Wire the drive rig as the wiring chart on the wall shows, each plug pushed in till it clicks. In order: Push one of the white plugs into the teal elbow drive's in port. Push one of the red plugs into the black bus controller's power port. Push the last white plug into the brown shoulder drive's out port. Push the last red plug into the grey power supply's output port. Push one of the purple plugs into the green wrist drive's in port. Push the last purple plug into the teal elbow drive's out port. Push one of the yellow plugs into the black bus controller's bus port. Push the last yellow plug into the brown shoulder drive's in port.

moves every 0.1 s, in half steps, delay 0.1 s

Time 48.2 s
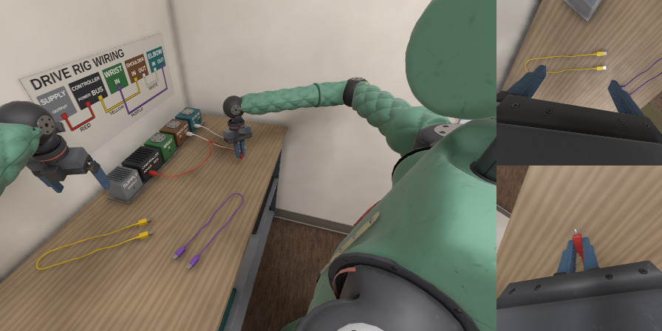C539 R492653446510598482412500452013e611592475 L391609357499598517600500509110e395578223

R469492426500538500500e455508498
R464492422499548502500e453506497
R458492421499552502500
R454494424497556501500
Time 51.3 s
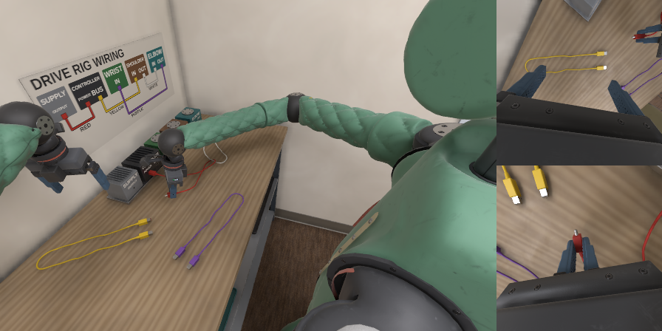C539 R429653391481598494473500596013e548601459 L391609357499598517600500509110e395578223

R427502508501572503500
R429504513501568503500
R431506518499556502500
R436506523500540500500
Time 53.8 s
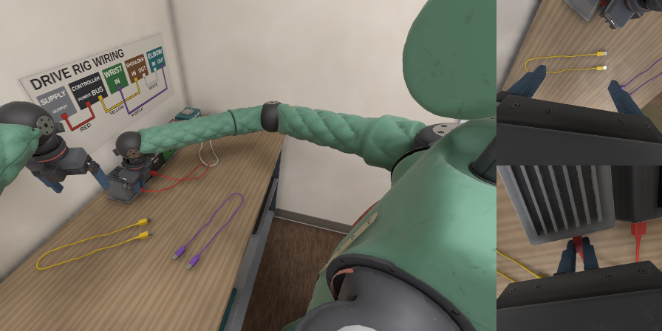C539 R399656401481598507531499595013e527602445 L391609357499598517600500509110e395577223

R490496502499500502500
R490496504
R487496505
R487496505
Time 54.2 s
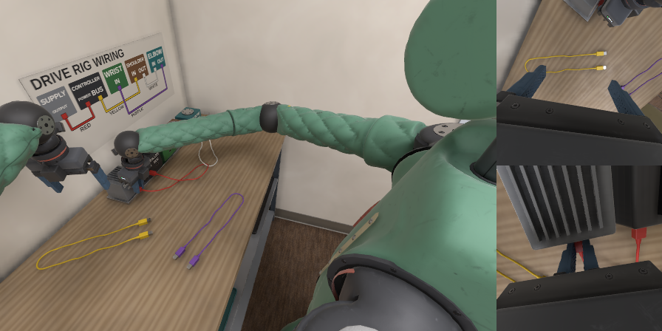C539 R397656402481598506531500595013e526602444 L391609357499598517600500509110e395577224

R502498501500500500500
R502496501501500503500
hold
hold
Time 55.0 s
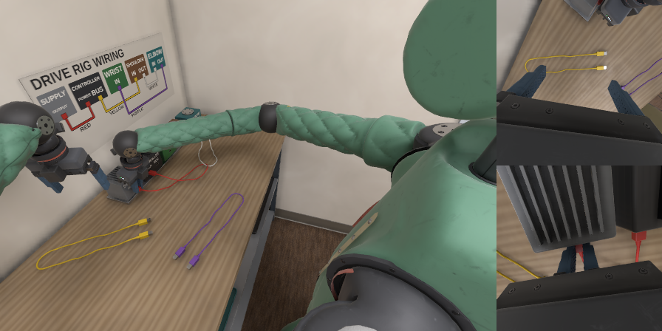C539 R397656402482598506531500595013e526602444 L391609357499598517600500509110e395577223

R503492499
hold
R504492500500500500500
R504488500
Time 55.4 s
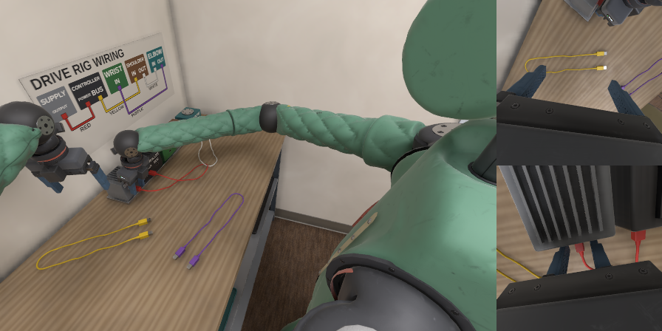C539 R397655402480598506531500595036e526602444 L391609357499598517600500509110e395577223

R507474499
R514460493
R529448478500498500500
R544446458502490501500
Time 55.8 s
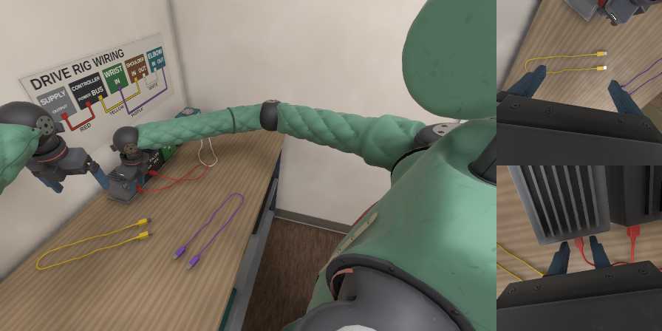C539 R399649401480598506531500595036e528599446 L391609357499598517600500509110e395577223

R561460435501468503500e519490517
R573478416501446507500
R581490402501430509500
R586494395499422508500
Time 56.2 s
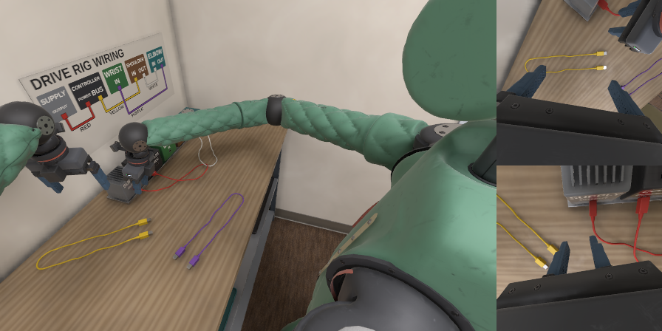C539 R412642386476597502503499600036e534598451 L391609357499598517600500509110e395578223

R588498390499418508500e524520510
R588500392497420507500e520516509
R591508389495418507500e517524505
R589514392495420507500e510532498
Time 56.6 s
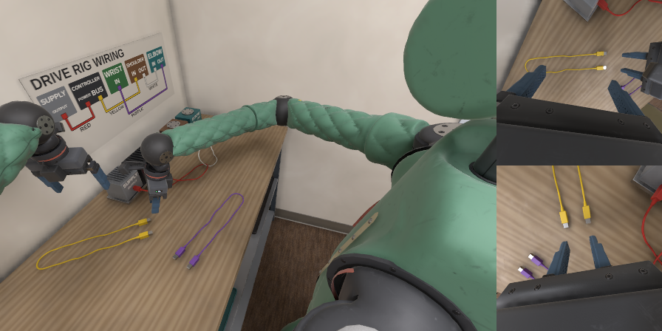C539 R430642363473595485447498585036e540601454 L391609357499598517600500509110e395578223

R580520404494434504500e503534493
R569524421495452502500e499532491
R554524440497472501500
R534516460498490499500
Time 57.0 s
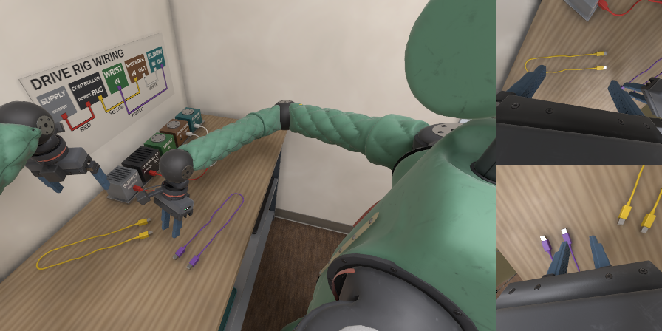C539 R446647344480594472416498555036e541607453 L391609357499598517600500509110e395578224

R518506479
hold
hold
R504498502
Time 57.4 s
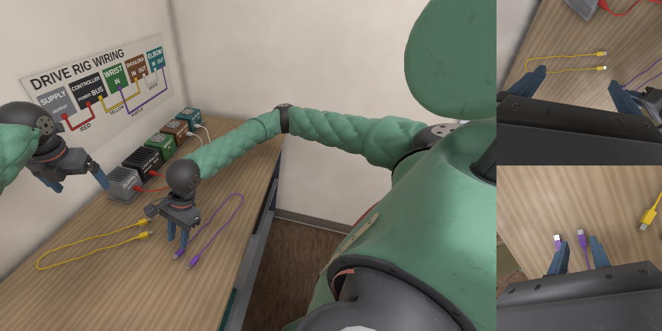C539 R449649341481594471415499553036e540608452 L391609357499598517600500509110e395578224

R504502502
R502518505500498500500
R501536507
R501548507
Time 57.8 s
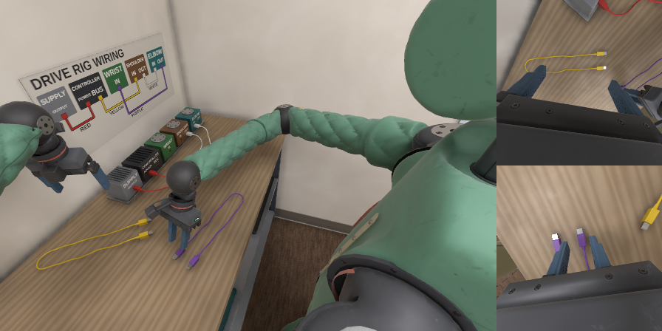C539 R449653342481594471415499553036e541610452 L391609357499598517600500509110e395578224

R502552505
R503540503500498500500
R502526501
R502512501
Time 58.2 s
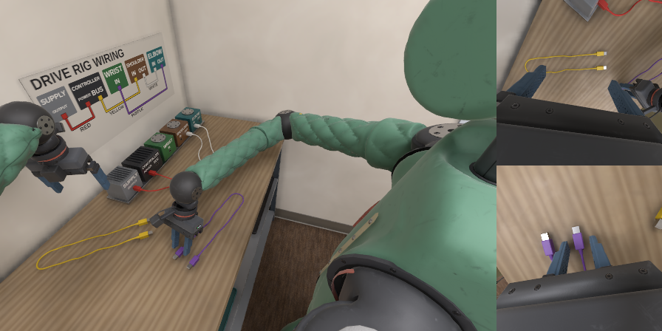C539 R449663343482594471414499552036e543616452 L391609357499598517600500509110e395578224

hold
hold
R503496499499500502464
R503498499
hold
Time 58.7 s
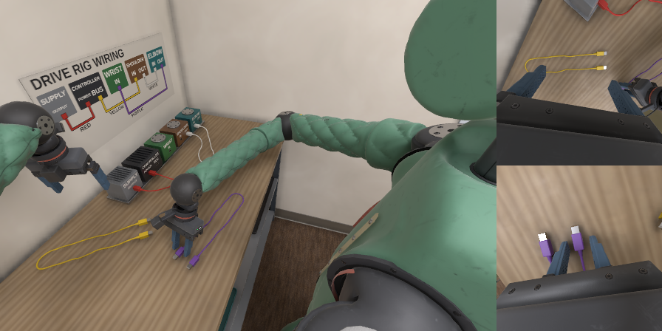C539 R449663342481594470414499552036e544616452 L391609357499598517600500509110e395578224

hold
hold
hold
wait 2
R500478504
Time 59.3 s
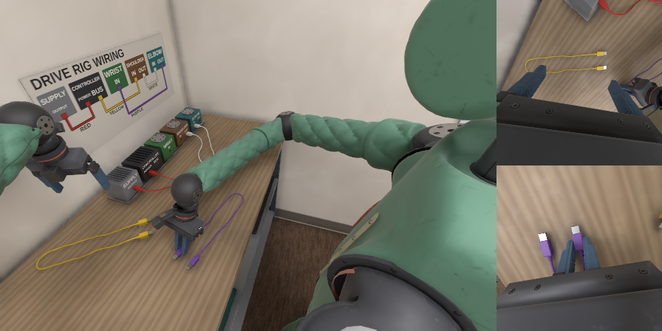C539 R449663342481594470414499552015e544616452 L391609357499598517600500509110e395578224

R501456513
R500432526500504500500e501460513
R500422537500508500500
R498424560500518500500
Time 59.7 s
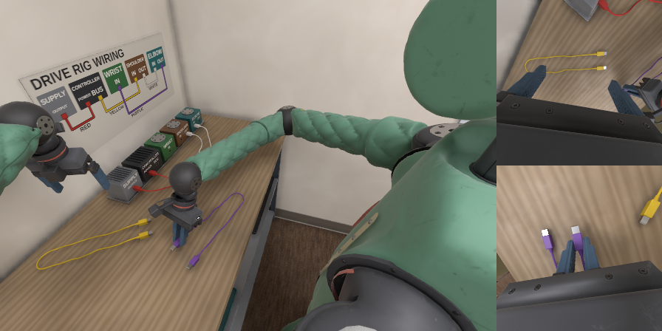C539 R448651348480594471416499554015e545608455 L391609357499598517600500509110e395577224

R495436583500528500500
R492460601500534500500
R490480615500540500500
R489490623500546500500
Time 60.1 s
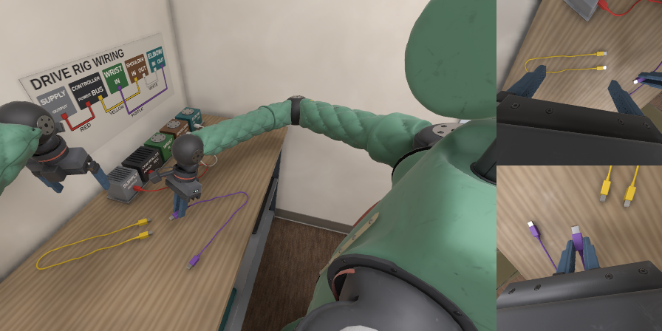C539 R446642368474594477432499573015e556603462 L391609357499598517600500509110e395577224

R488496630500548500500e559494525
R489500632500548500500e554494521
R489500632500548500500e550494519
R489504632500548500500
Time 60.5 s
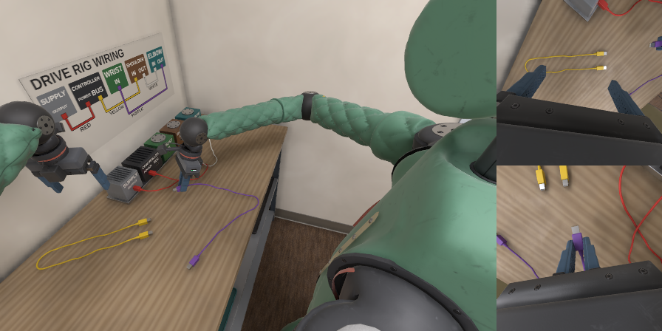C539 R443642397468594487462500592015e569601467 L391609357499598517600500509110e395578223

R489504632501548503500
R491504633501548503500
R492504631502546501500
R490506631500546500500e512498503
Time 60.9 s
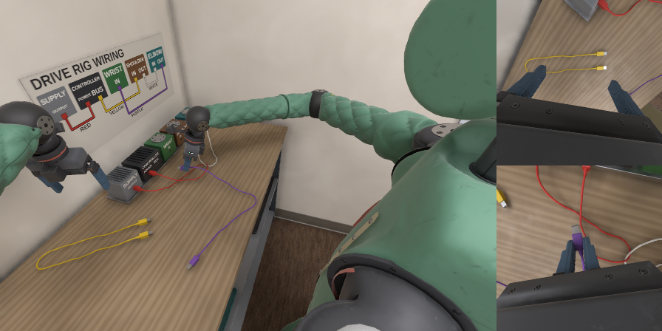C539 R440644425465594498496500600015e578601470 L391609357499598517600500509110e395578223

R485508633500548500500e502496501
R478514617502540501500e486502496
R469520598502532501500e473512491
R457528575502522501500e456516486
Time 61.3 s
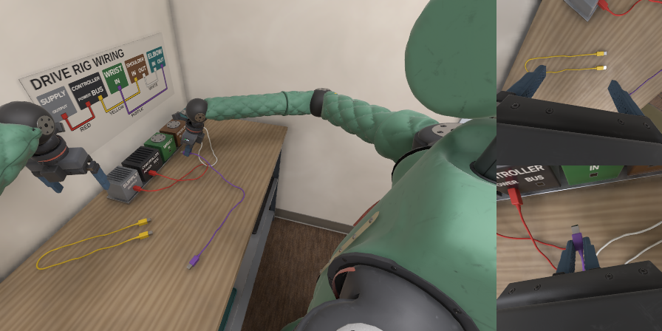C539 R435647450466594509526500597015e578601470 L391609357499598517600500509110e395578223

R451534553501512503500e449520482
R454532531
R465524516
R481510505
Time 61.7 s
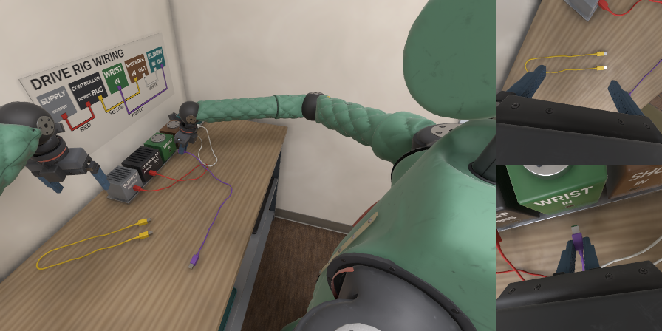C539 R425654459466593511531500595015e571603467 L391609357499598517600500509110e395578223

hold
hold
hold
hold
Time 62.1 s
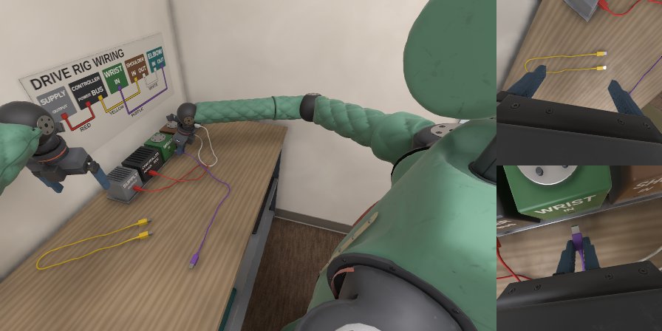C539 R425655459466593511531500595015e570604467 L391609357499598517600500509110e395578223

hold
R501498498
R501496498
hold
hold
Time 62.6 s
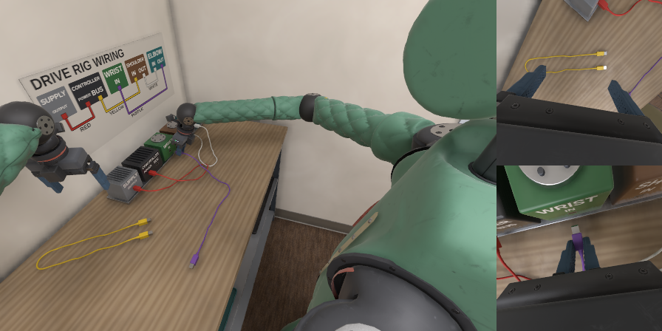C539 R424655459466593511531500595015e569604467 L391609357499598517600500509110e395578223

hold
R500498500
R497498501
R495496502
R494496504
R492496503
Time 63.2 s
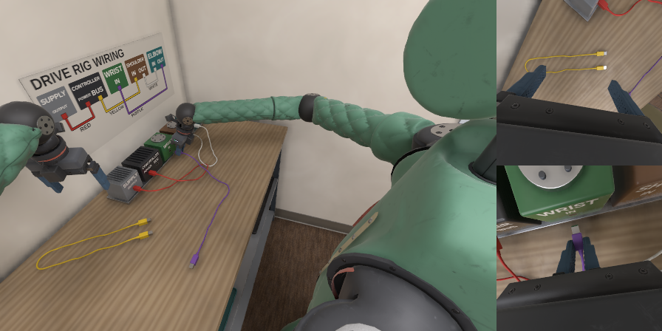C539 R423655459466593511531500595015e568604466 L391609357499598517600500509110e395578223

R492498503500500500500
R493496501
R495496502
R494496504
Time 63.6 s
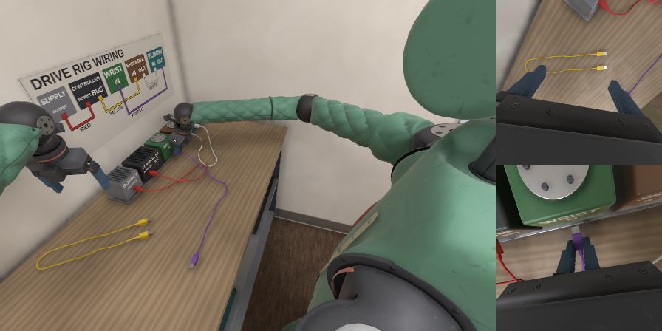C539 R421655460466593511531500595015e566604466 L391609357499598517600500509110e395578223

R494496504
R492496503
R492496503
R492496503
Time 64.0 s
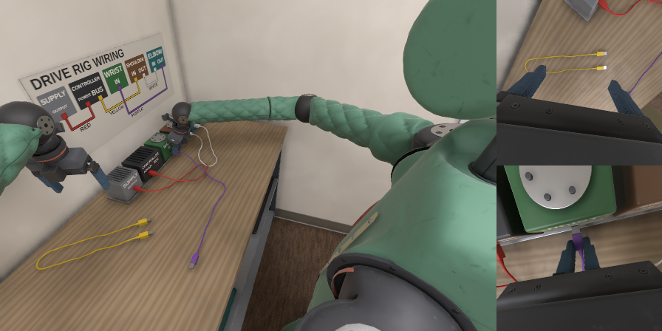C539 R419655461466593511531500595015e564604465 L391609357499598517600500509110e395578223

R490496502500500500500
R490496502
R490496504
R487498505
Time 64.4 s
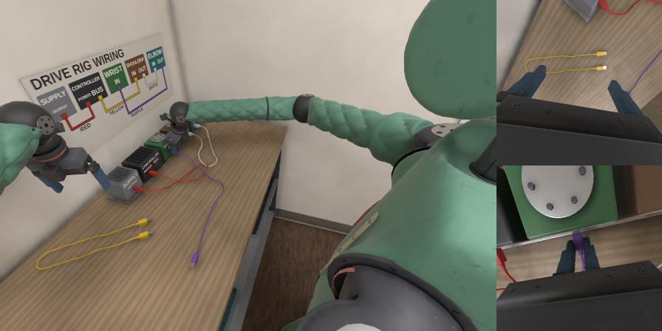C539 R417655461467594511531500595015e562604464 L391609357499598517600500509110e395578223

R487498505
R490496504
R502498501
R502498501501500503500
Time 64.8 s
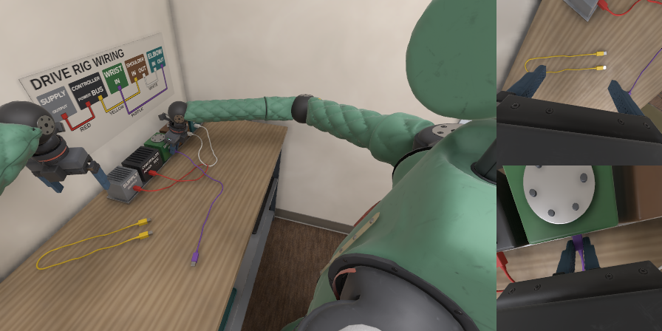C539 R416655461468594510531500595015e561604464 L391609357499598517600500509110e395578223

hold
hold
hold
hold
R501496498499500502521
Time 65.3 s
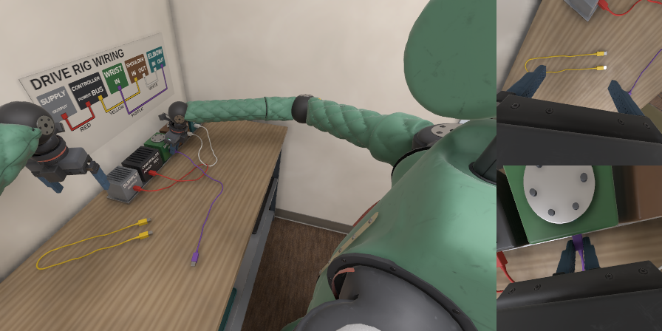C539 R416655461467594511531500595015e561604464 L391609357499598517600500509110e395578223

R503494499
hold
R503492499
R503490499
R505486498
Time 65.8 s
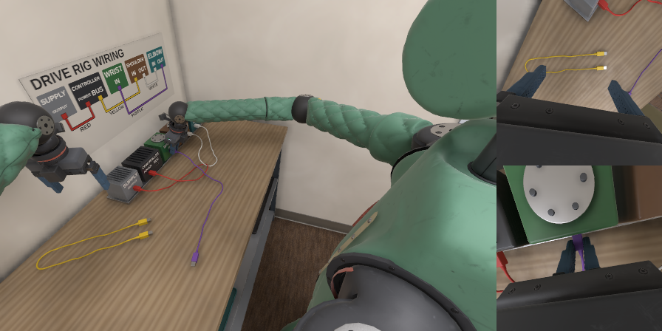C539 R416655461467594511531500595015e562604464 L391609357499598517600500509110e395578223

R510472496
R518464493
R525454476
R535452454500496500500
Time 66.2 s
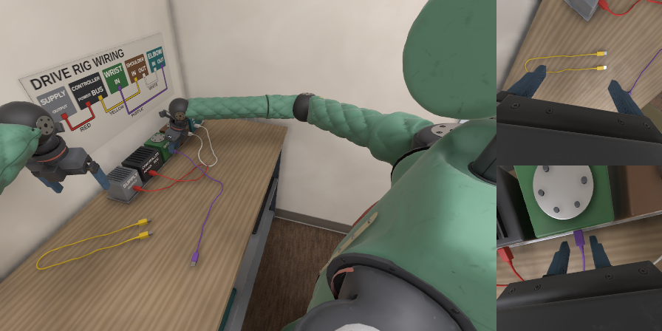C539 R419649460466594511531500595036e565601466 L391609357499598517600500509110e395578223

R540460426500484500500e515494506
R543474403500472500500e513496505
R542488385500456500500e510504502
R543494375500444500500
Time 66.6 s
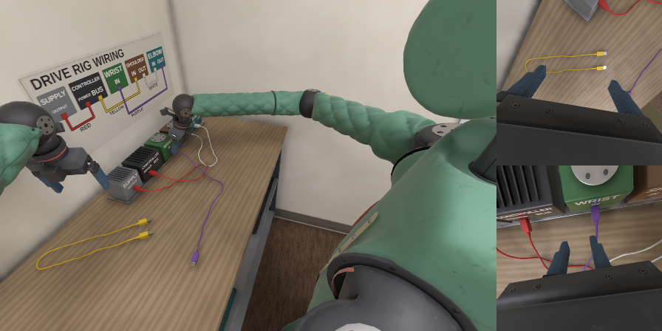C539 R427642443465593506517500599036e570600468 L391609357499598517600500509110e395578223

R540496376501438498500
R541498374501436498500
R541500374498436499500e485510494
R542500370498436499500
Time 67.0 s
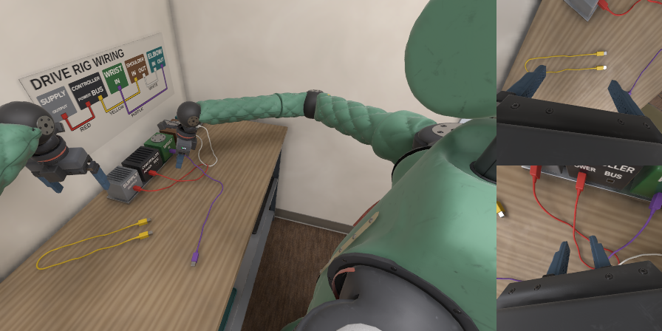C539 R435642416466594492472499596036e571601468 L391609357499598517600500509110e395578223

R541498369498436499500
R542498372500436500500
R542498370500436500500
R543498373499436497500e448512478
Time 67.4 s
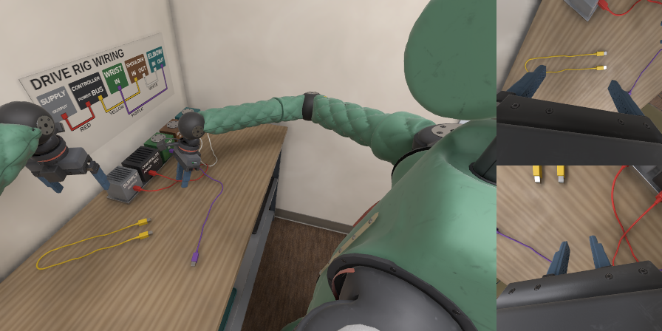C539 R444642389473594477432498573036e565603466 L391609357499598517600500509110e395578223

R543502375499438497500e445510476
R543504373500436500500e438512471
R543508379500440500500e437516469
R543512379500444500500e433520463
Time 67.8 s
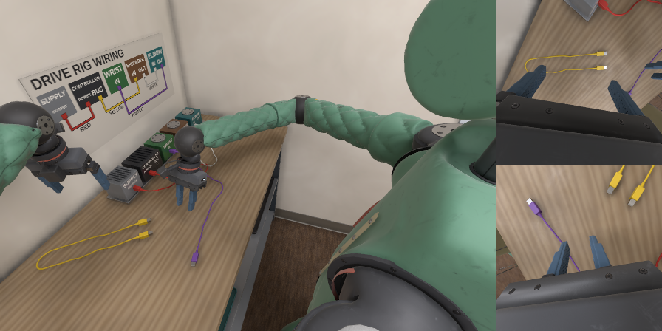C539 R452643362487594468406499535036e553605460 L391609357499598517600500509110e395578223

R536518396500460500500e441522464
R531520411500474500500
R524518439
R517512455498496499500
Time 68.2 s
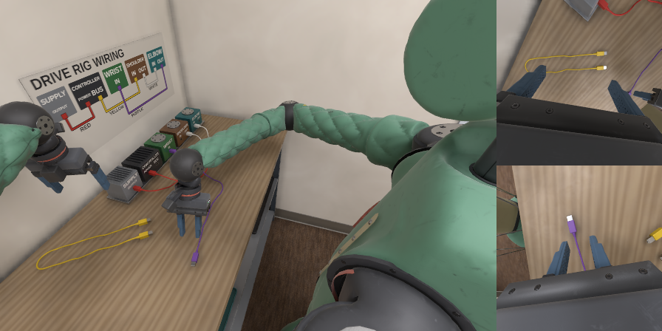C539 R459647342496594467400499509036e543608454 L391609357499598517600500509110e395578224

R509504480
R504500495
R503498499
hold
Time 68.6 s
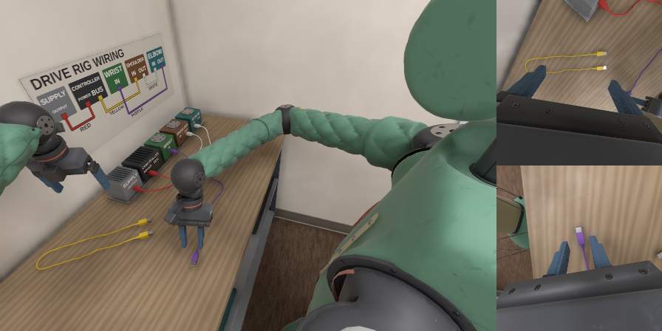C539 R461649338496594466400499509036e542610453 L391609357499598517600500509110e395578224

R503500499
R502518501
R502538501
R502550501500498500500
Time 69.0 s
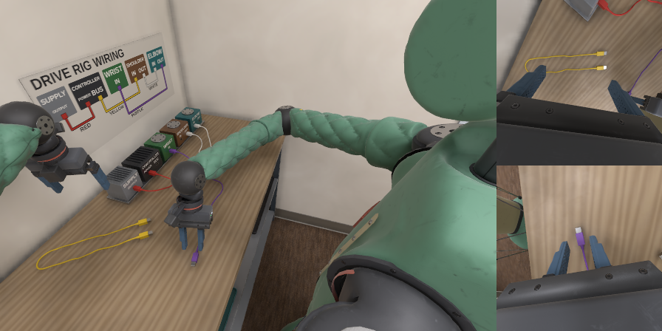C539 R461653337496594466400499509036e543612452 L391609357499598517600500509110e395578224

R502550501
R502542501
R502526501
R502512501
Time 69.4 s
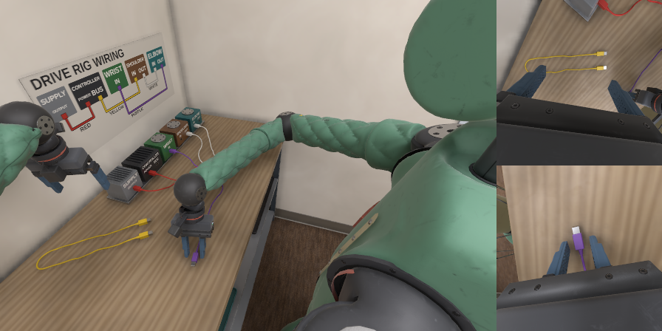C539 R460662338497594466400500508036e544617451 L391609357499598517600500509110e395578224

hold
hold
R503496499500500500464
hold
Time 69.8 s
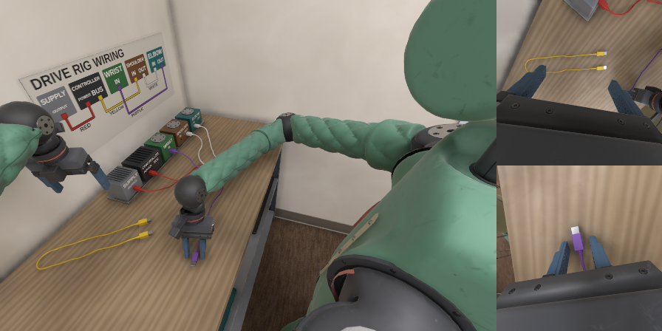C539 R460663338497594466400500508033e544618451 L391609357499598517600500509110e395578224

R503498499
hold
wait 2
R504478506
R507458514
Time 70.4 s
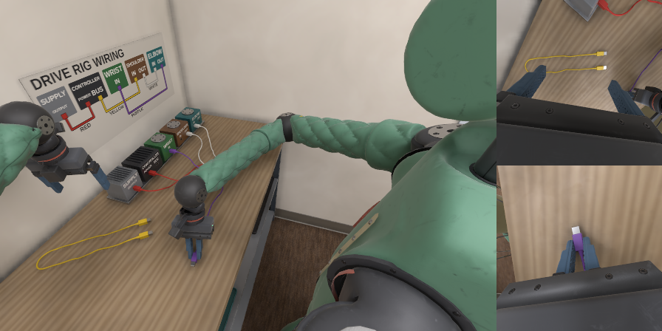C539 R460663338497594466400500508015e544617452 L391609357499598517600500509110e395578224

R511442524e510466517
R515436537500502500500
R520440556500506500500
R525452574500512500500
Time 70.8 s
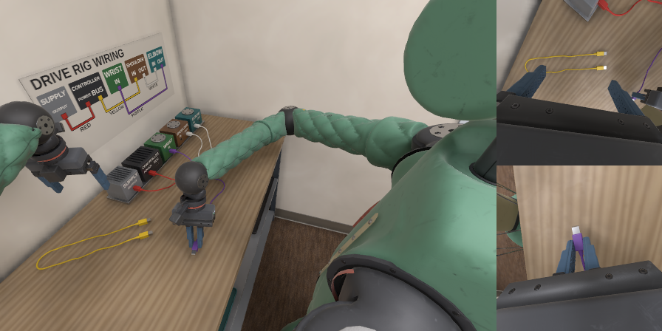C539 R462651344496594466400499509015e550609457 L391609357499598517600500509110e395578224

R529462595500520500500
R533470612500526500500
R534480619500532500500e608484542
R534486623500536500500e614484538
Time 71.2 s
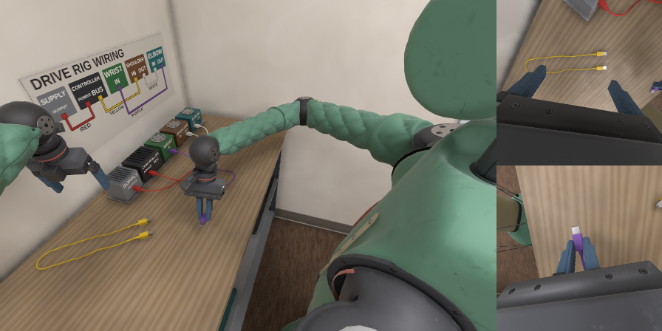C539 R468644365491594467403499525015e571604467 L391609357499598517600500509110e395578223

R536490629500540500500e620482534
R536494629500540500500
R537496627500540500500
R535496626500538500500
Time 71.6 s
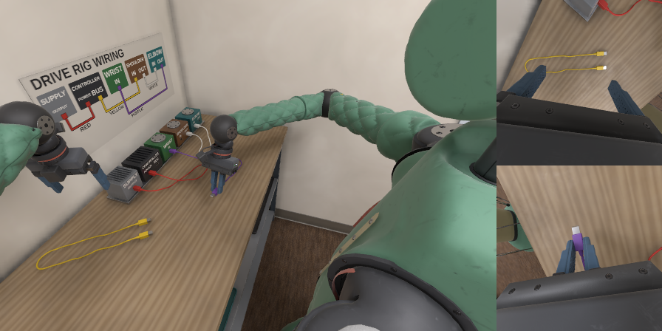C539 R475642393481594471414499552015e597601473 L391609357499598517600500509110e395578223

R535496626500538500500
R535496626500538500500e588482503
R535496626500538500500e582480500
R534494630502540501500e575484497
